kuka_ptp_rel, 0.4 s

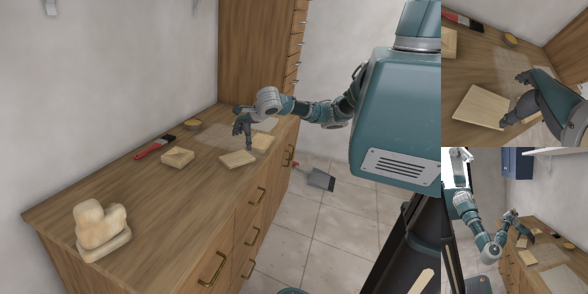R joints 21 50 -35 132 14 -105 81, 450 -230 67, 7 -1 -100, 79 -61 6, 96, tips 16 -13 123, 21 105 124, 4 107 125, -12 107 122, -28 104 102. Torso joints 691. Camera 139 541 491, 41 -77 -49, -88 -47 2

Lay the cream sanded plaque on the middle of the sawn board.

PTP_REL {A1 5.22, A2 -7.03, A3 -7.42, A4 -2.72, A5 -1.81, A6 -4.39, A7 -4.67}
